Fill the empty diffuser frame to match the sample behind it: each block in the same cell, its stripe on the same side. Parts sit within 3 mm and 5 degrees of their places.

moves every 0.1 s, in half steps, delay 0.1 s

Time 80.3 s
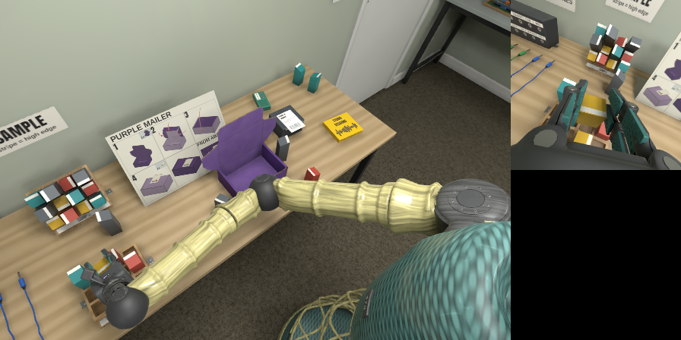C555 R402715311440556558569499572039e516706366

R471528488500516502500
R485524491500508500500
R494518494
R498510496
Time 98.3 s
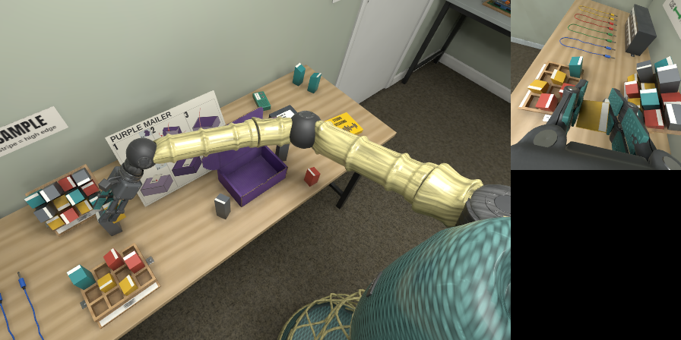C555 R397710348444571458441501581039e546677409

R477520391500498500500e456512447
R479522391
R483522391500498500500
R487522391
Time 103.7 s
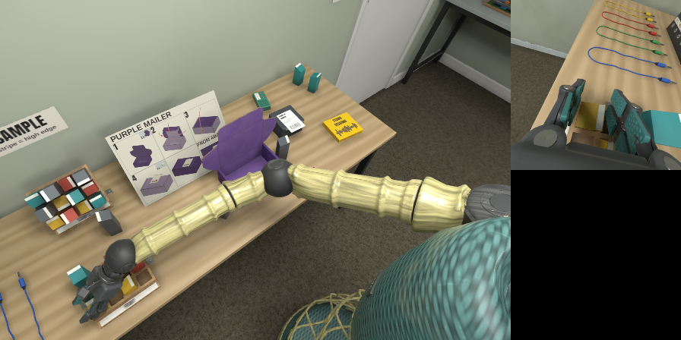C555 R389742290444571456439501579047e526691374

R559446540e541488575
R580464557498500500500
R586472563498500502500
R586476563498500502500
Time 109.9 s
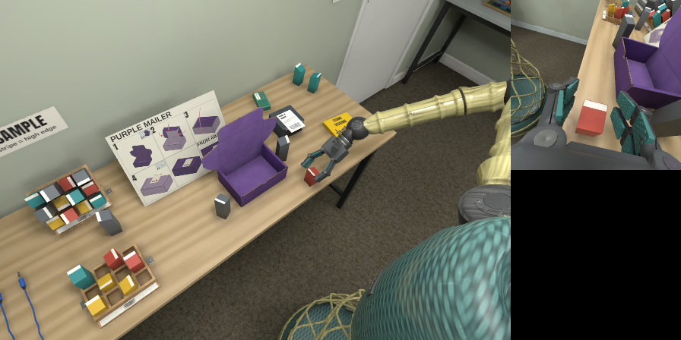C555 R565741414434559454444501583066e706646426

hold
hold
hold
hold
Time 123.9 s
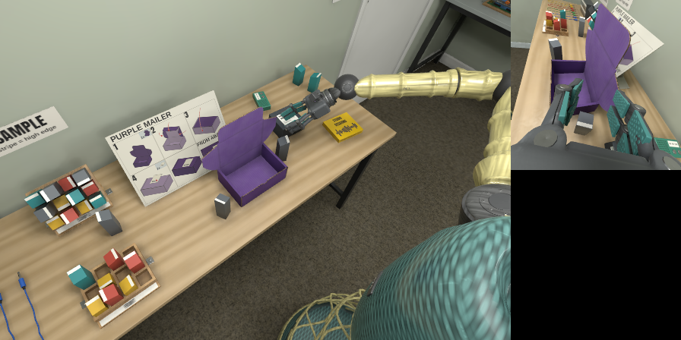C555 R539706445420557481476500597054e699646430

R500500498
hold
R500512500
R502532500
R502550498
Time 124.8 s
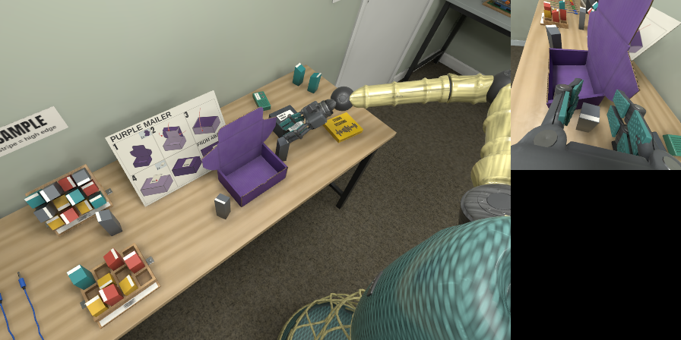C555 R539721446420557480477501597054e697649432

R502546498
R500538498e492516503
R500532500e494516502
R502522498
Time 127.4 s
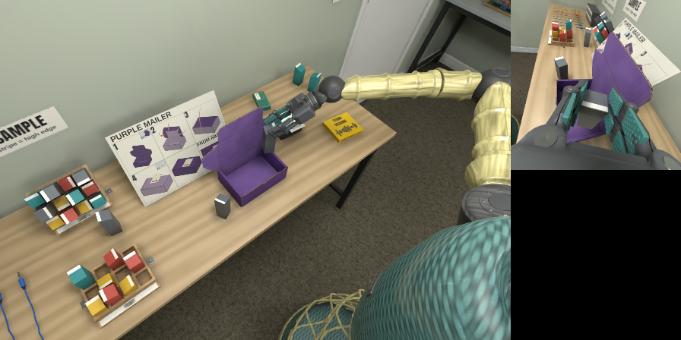C555 R521698428422558476472502596039e686652437

R417486423500492502500
R419486423500494500500
R419486423500494500500e405524522
R421486423500492500500e405526518
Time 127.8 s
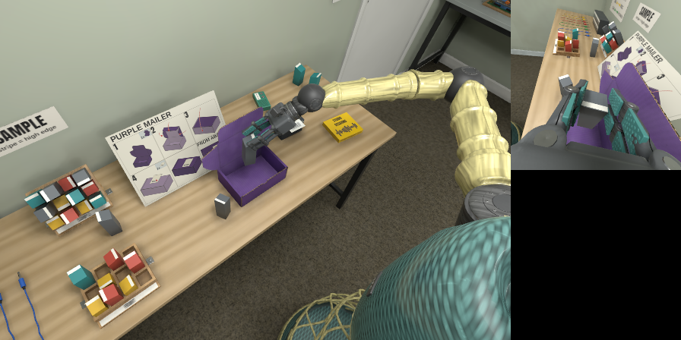C555 R503695412423558472467501594039e667656443

R419486423498492500500e399524515
R419486425500494502500
R419488425500494502500
R421488423500494500500
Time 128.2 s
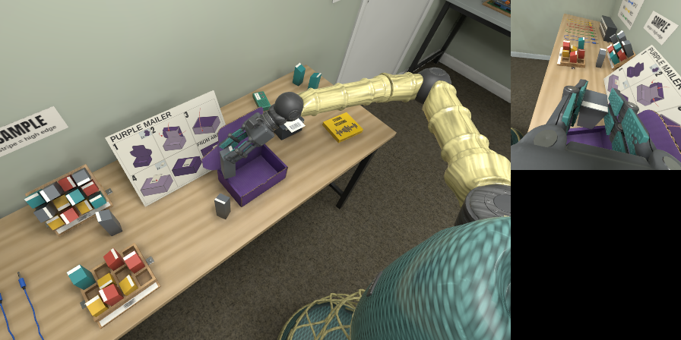C555 R486693396425558468462502592039e645661447

R421490423500494500500e394518497
R419494425500494500500e391520491
R419500425500494500500e393518487
R419504425500494500500e395514483
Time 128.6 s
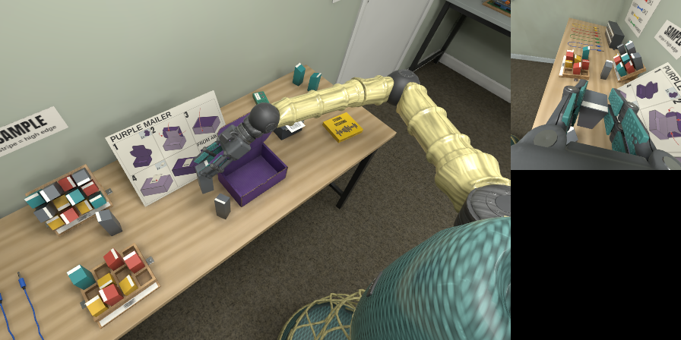C555 R468691380427558464457502590039e622664446

R421506423500494502500e398514479
R421506423500494502500e400514474
R421506425500494500500e398514469
R419508427500494500500e397512463
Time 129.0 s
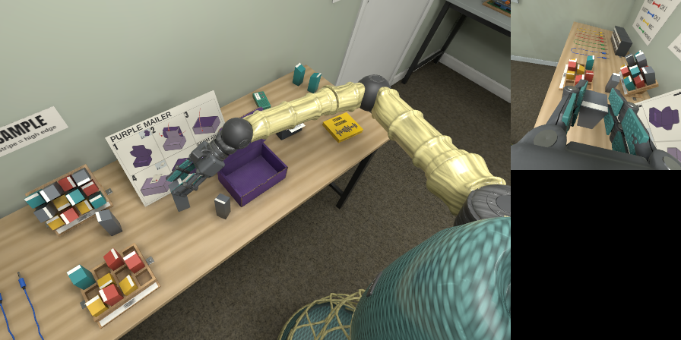C555 R450692363428557461453502588039e599667441

R419508425500494500500e403512460
R421508425500494500500e405508456
R421508425500494500500e407508452
R421508427500494502500e410508448
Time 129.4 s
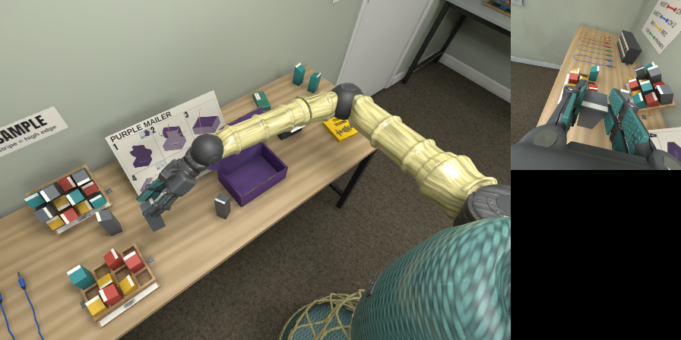C555 R433694347431558457448502586039e577669433

R419508425500494502500e412508444
R419508427500494500500e414506439
R419510425500494500500e416504435
R421508427500494500500e419504431
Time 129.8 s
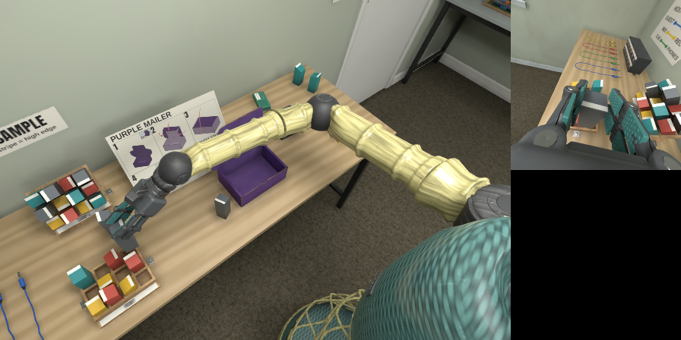C555 R415696331433558453444502583039e557670420

R421508427500494500500
R421510427500494502500
R423516431500496502500
R436522442500496500500
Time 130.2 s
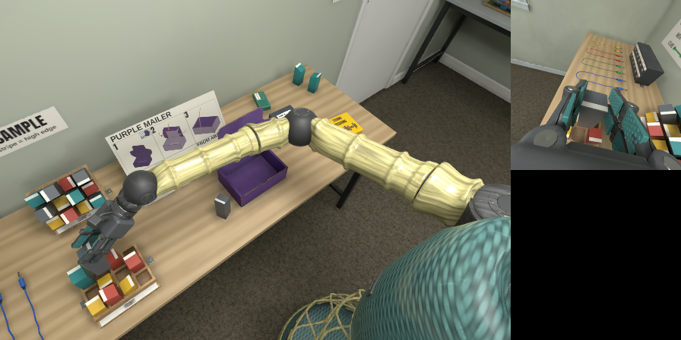C555 R398698314436558449439502580039e539671404

R451526455e458520439
R468528474500498502500e477522459
R485526489
R494516500
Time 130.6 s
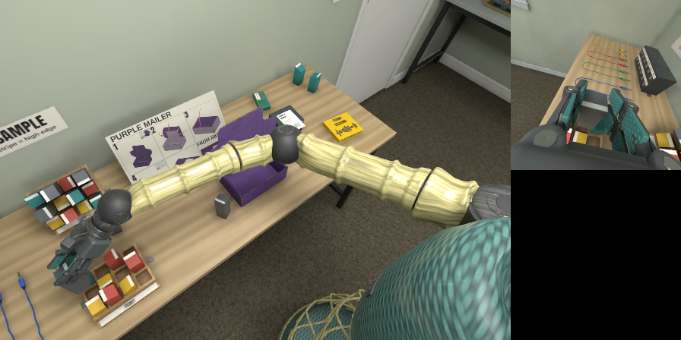C555 R387703304437558448437502578039e529674391

R500510502
R500504500
hold
hold
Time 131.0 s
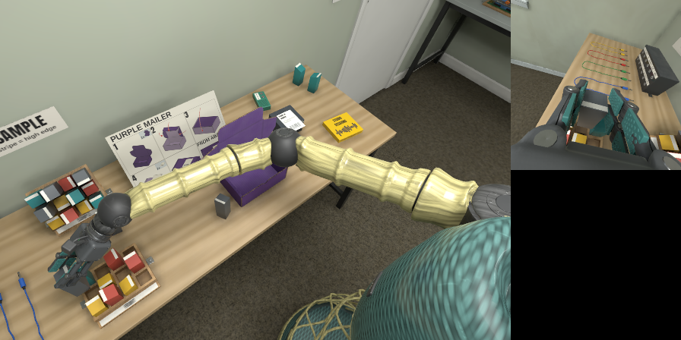C555 R386706303437557448437502578039e529675390

hold
hold
R502500504
hold
hold
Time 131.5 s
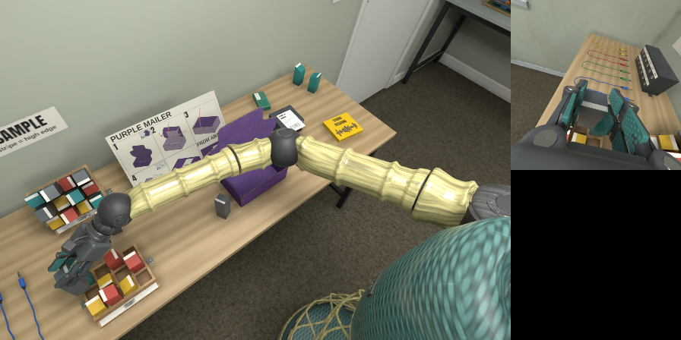C555 R386706304437558448437502578039e529675390

hold
R502526500500500498500
R504552500
R502566500
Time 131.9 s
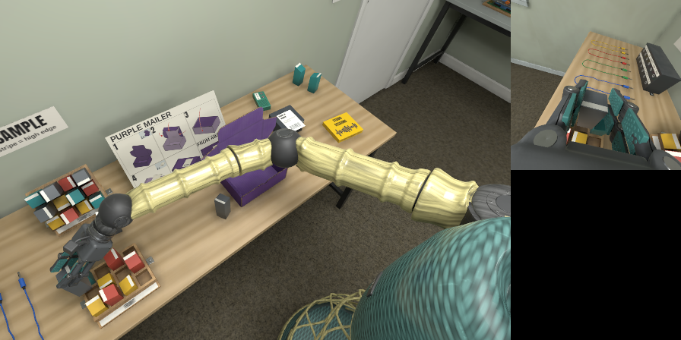C555 R386709304438558448437503578039e529676390

R500562500
R500548498
R502534498
R502518500
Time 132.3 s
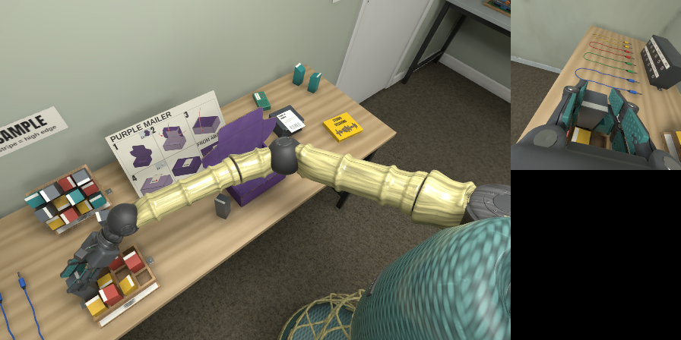C555 R386721304438558447437503578039e530683388

R500510500
hold
hold
hold
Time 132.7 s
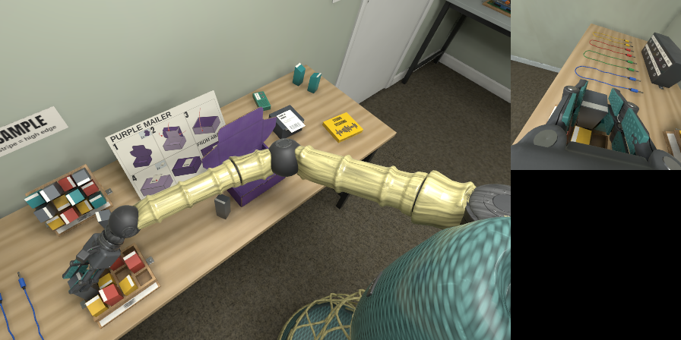C555 R386724304438558448437503578039e531684387

hold
R500508496
R500516494
R500520496
R500516500
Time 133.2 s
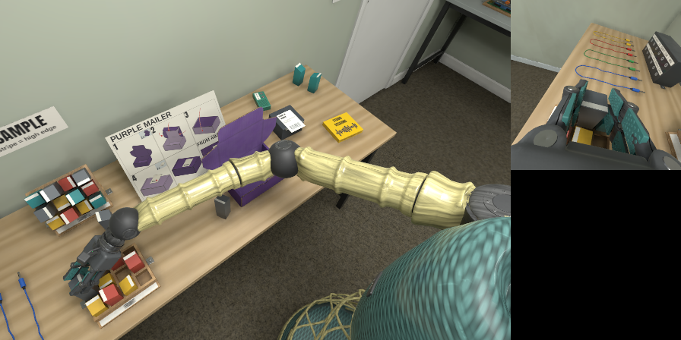C555 R386726303438558448437503578039e530685386

R500510500
hold
hold
hold
R502506500e504512498
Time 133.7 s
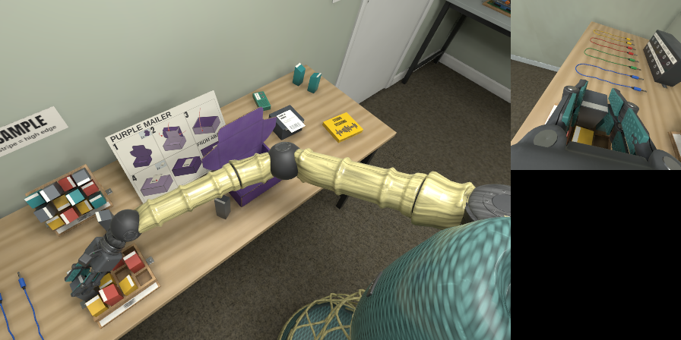C555 R386728303438558448437503578039e531686386

R502512500
R500516500
R500514500
hold
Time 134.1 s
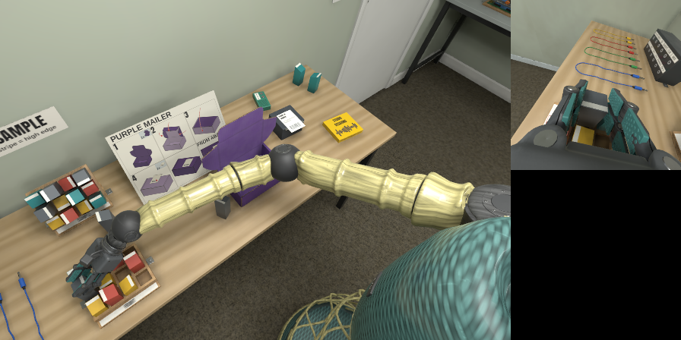C555 R386730303438558448437503578039e531688385

hold
hold
R500502500500500498510
R500502500500500498508
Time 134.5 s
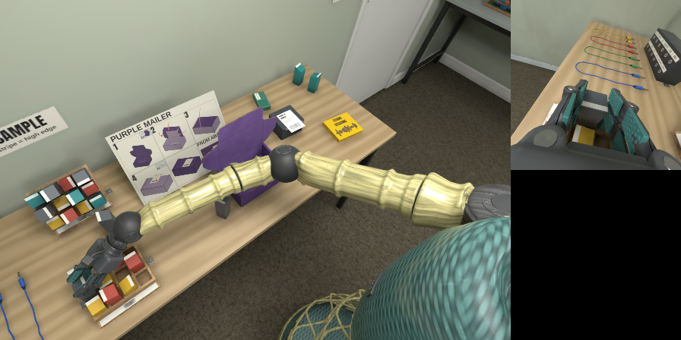C555 R386731303437558447437503578039e531689385

hold
hold
R500488500
R500468500
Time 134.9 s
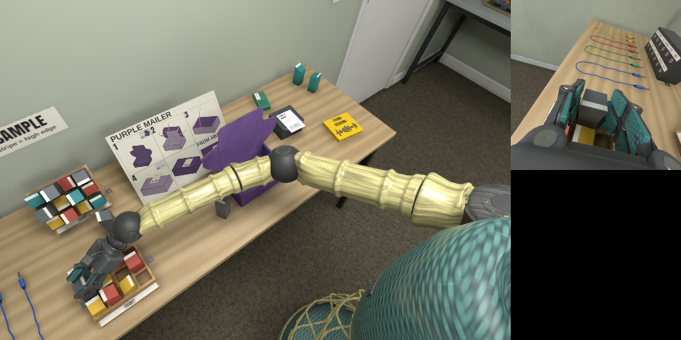C555 R386731303438558447437503578047e531689384

R500448506
R501432514500502502500
R500432538498504502507
R499448572498506502500
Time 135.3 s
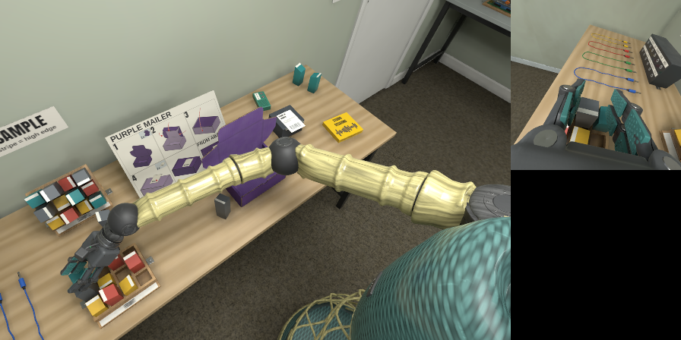C555 R386719305437558448438503578047e531683388

R498466598498506504500
R499478606498506504500
R501486606498508504500e535508540
R499490606500508506500
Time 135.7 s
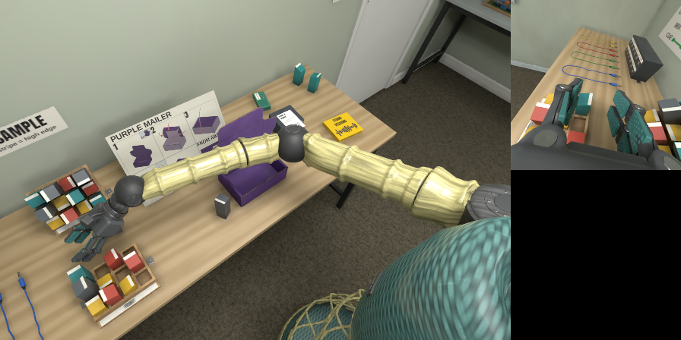C555 R386712326433555451442502581054e536680397

R501498604500508506500
R499506604498508504500
R500516594498508504500
R499524576500506504500
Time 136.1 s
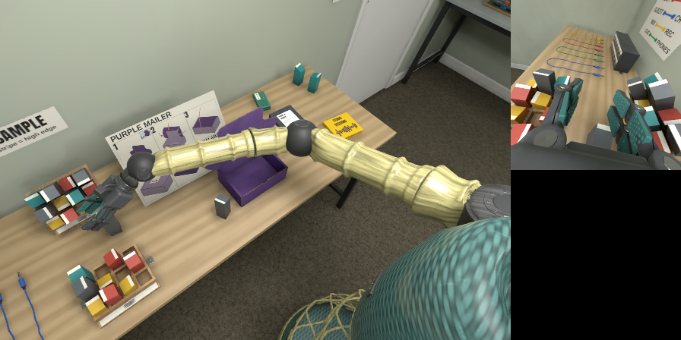C555 R386712349428553454447501585054e544682404

R500526554500504502500
R500526530
R501520512
R500512504
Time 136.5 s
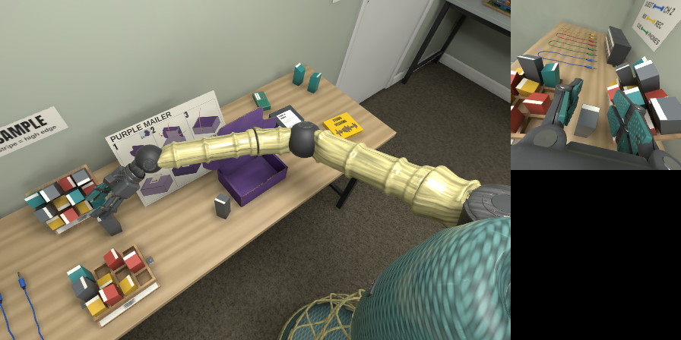C555 R386718359427552456449500586054e547685406

hold
R498502498
hold
R500500498
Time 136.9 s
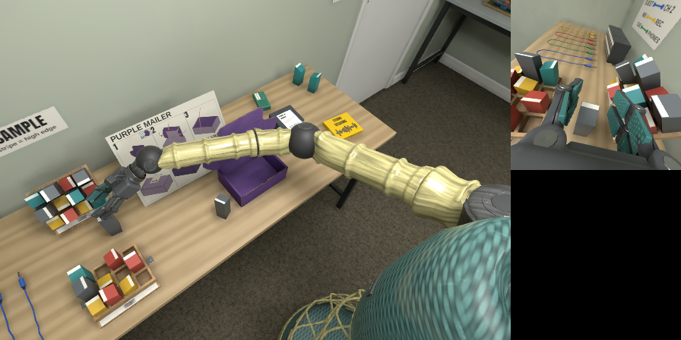C555 R386719359426551456449500586054e547686406

hold
hold
R496522494
R491546491
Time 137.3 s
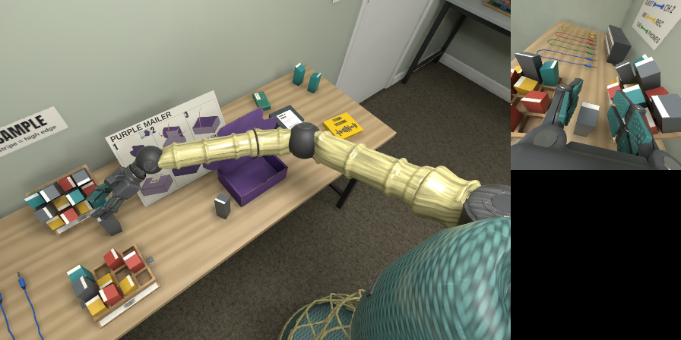C555 R386719359426551456449500586054e547686406

R493556490
R498548498500502498500
R502540500
R502532500
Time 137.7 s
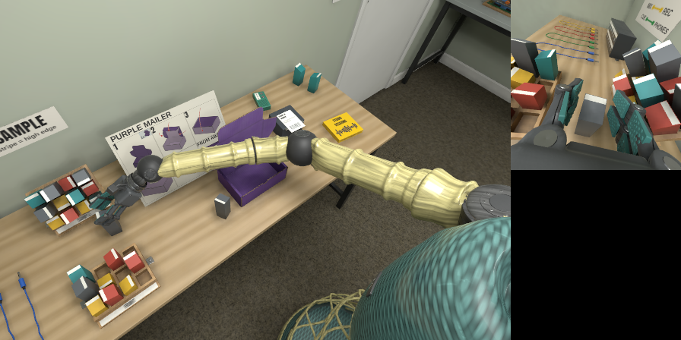C555 R385730358427552456449501586054e546691402

R500520498
hold
hold
R500498500500500500476
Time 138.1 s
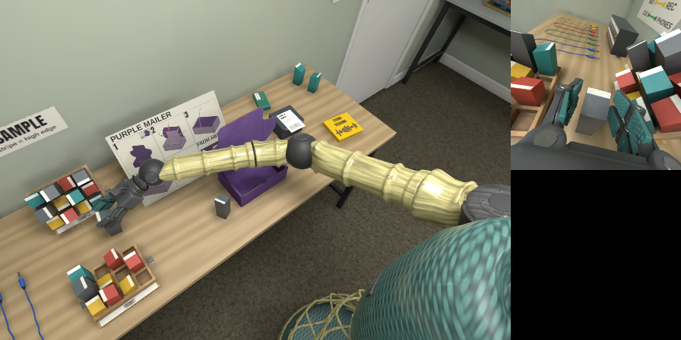C555 R385734358427552456449501586054e546693401

hold
hold
hold
hold
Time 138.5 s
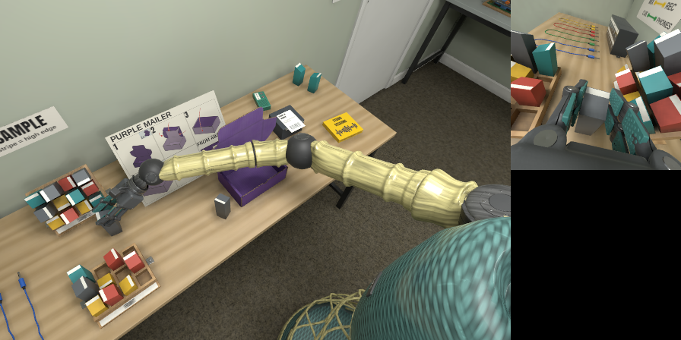C555 R385734358427552456449501586039e546693401

hold
R500480500
R500458500e501484510
R500434500
R502422498
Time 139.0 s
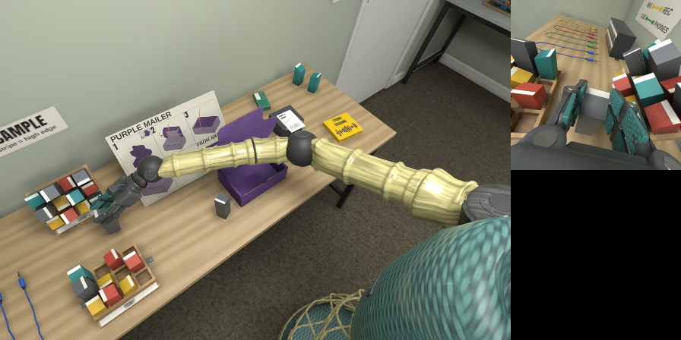C555 R385728358427552456449501586039e546691402

R500406500
R500398500
R500394498
R499398492500498500500
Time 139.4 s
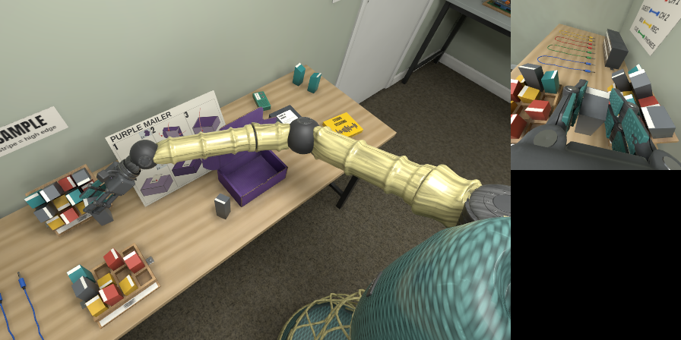C555 R385708358427552457450501586039e545681407

R502416462498494500500
R503438430498492500500
R502464406500490500500e479492479
R503482398500490500500e474500474
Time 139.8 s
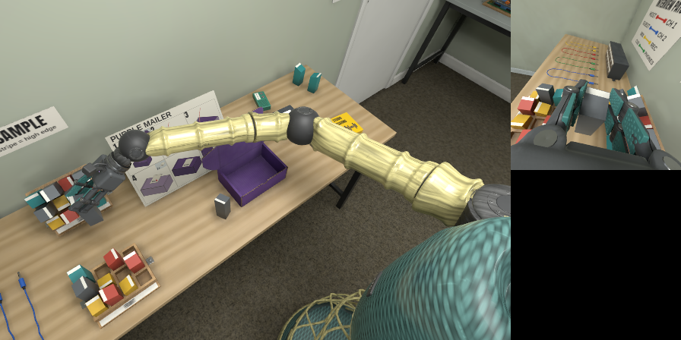C555 R385691348428552453446501584039e543671408

R505500399498490500500
R506510405498490500500
R505520420498490500500
R502526438500492500500
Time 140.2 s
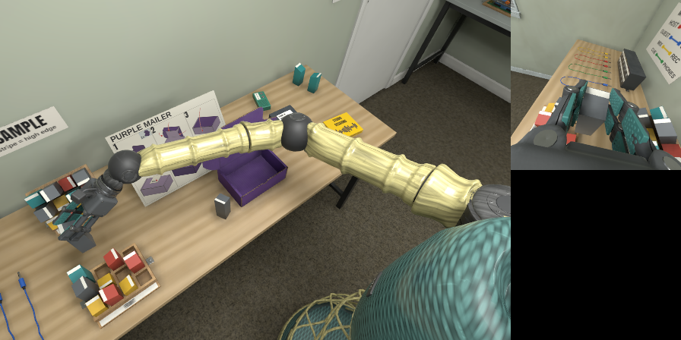C555 R386692327432552448440502580039e538672402

R502526464500496500500
R501520482
R502512494
R502508498
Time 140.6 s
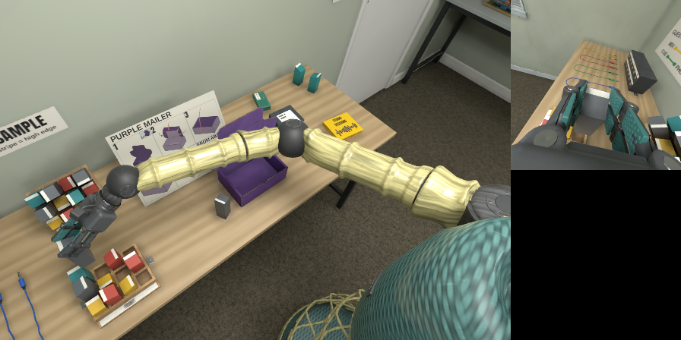C555 R386697320434552446438502578039e535675398

hold
hold
hold
R504524498500498500500
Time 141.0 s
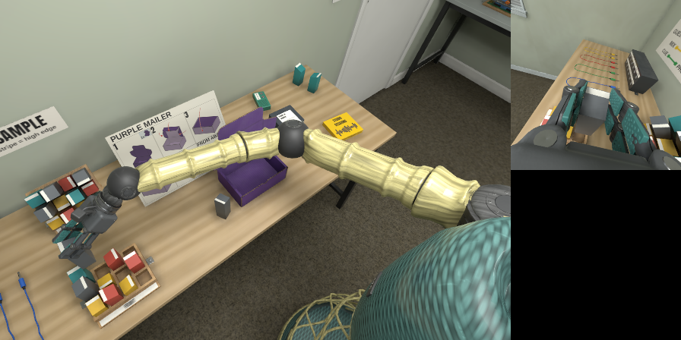C555 R386698320434552446438502578039e535676398

R506552496502496500500
R504572496
R502574498
R502574500
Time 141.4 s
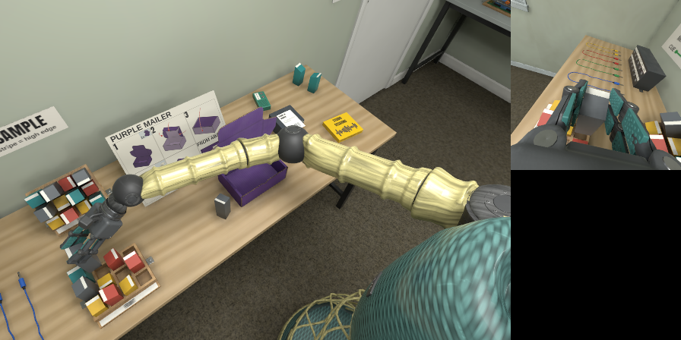C555 R387710319435552445436502577039e536680397

R500568502
R500552500
R502534500
R502520500
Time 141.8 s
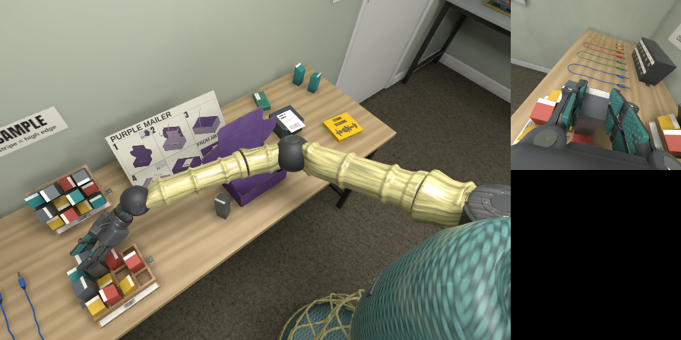C555 R387723319435552445436502577039e537688394

R502510500
hold
hold
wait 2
R496506498
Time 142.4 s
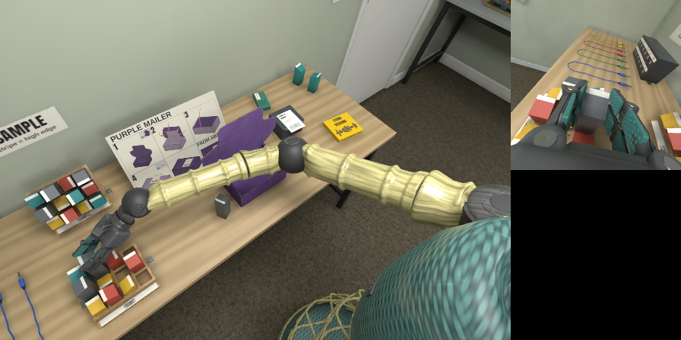C555 R387725319435552445436502577039e538689394

R494512498e497512488
R496514498e499514490
R500512500e502510496
R502514500
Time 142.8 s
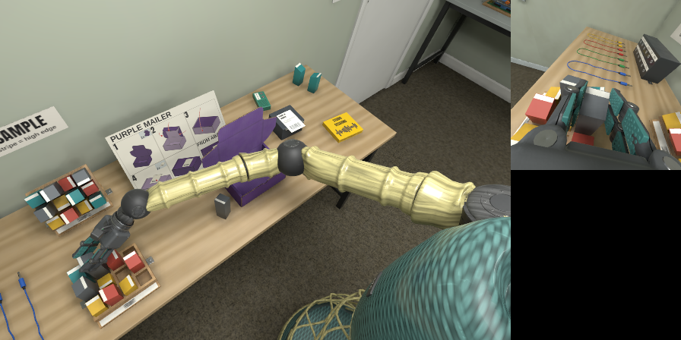C555 R386727319435552445436502577039e537691392

R500518500
R500520498
R500516498
R502508500
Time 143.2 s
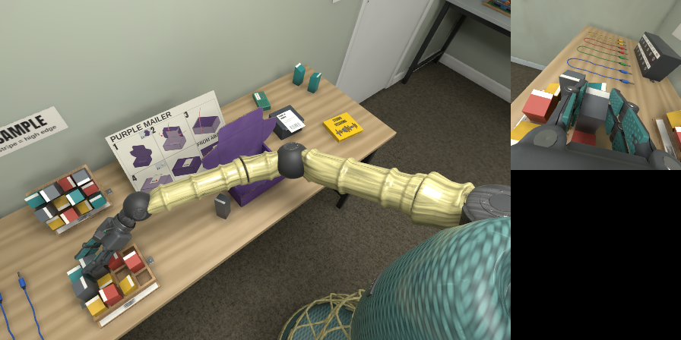C555 R386731319435552445436502577039e538694391

hold
hold
hold
R500502500500500498510
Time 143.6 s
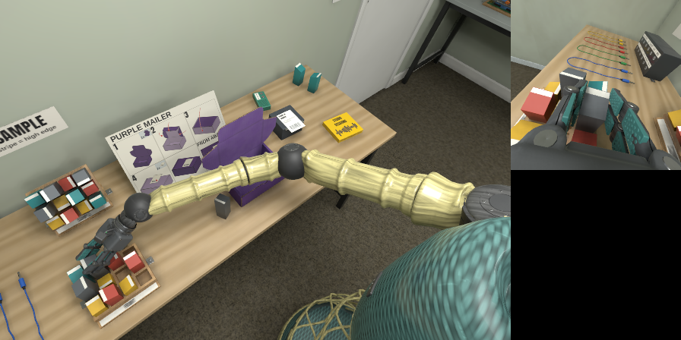C555 R387732319435552445436501577039e538694391

R500502500500500500508
R500500500500500500500
R500498500
R500486498
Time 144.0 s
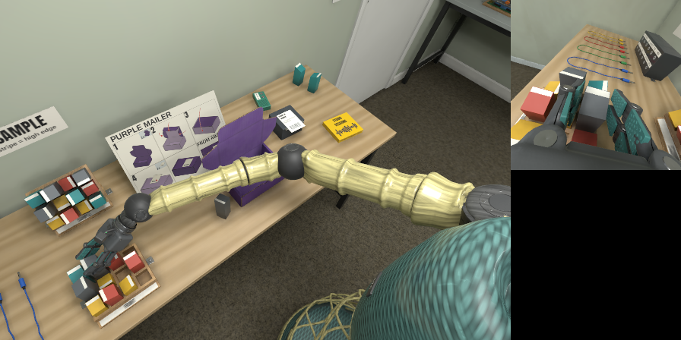C555 R387732319435552445436502577047e538694391

R500468498
R500450500
R500438500
R500438500502500502500
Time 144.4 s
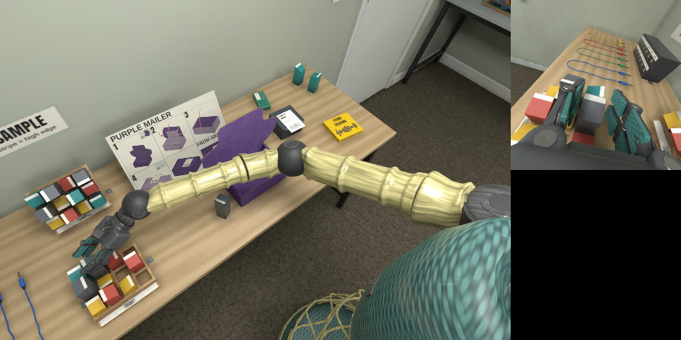C555 R387726319435552445436501577047e537691392

R500448500
R500470500
R500488500
hold
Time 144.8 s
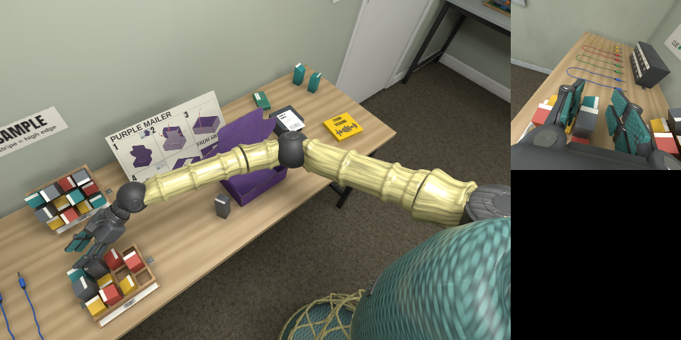C555 R387715319434552446437500577047e537684395

R500500500
hold
B500500495
B500500482
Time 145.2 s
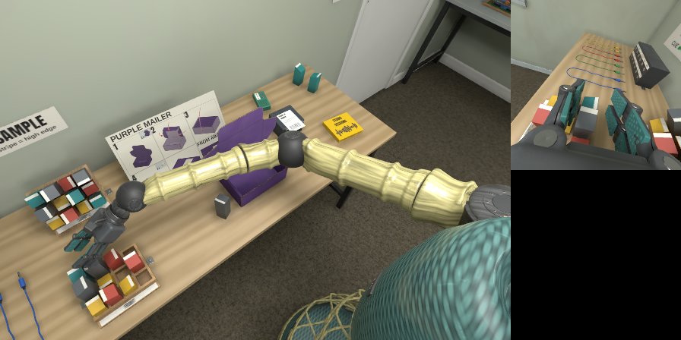C555 R387715319434552446437500577047e537684395

B500500469
R502498506 B500500466
B500500476
R500500496
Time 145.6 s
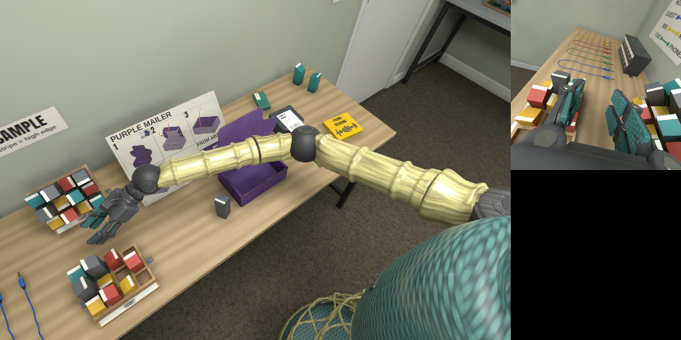C555 R392715339430552451443500582047e547684401

R497502490
hold
hold
hold
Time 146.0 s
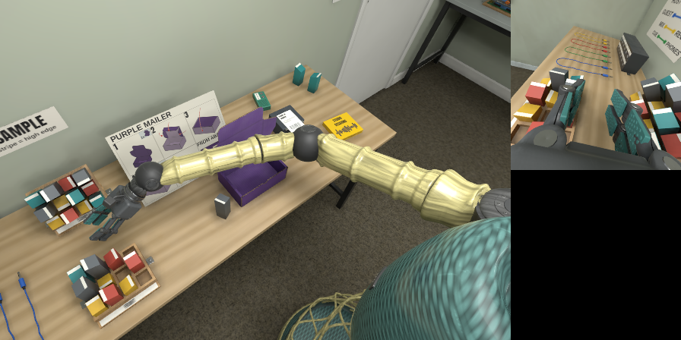C555 R393715339430552452444500583047e549684402

hold
hold
R515488517500506500518
R535474540500514500500
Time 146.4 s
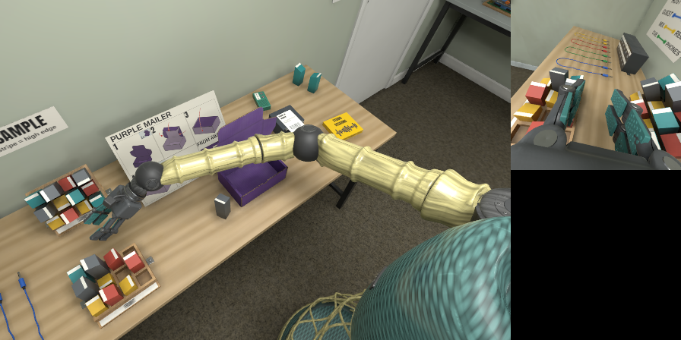C555 R393715340429552452444500583048e549684402

R550460561500522500500
R559452568500524500500e565466568
R561454570500524500500e568478562
R558456566500524500500
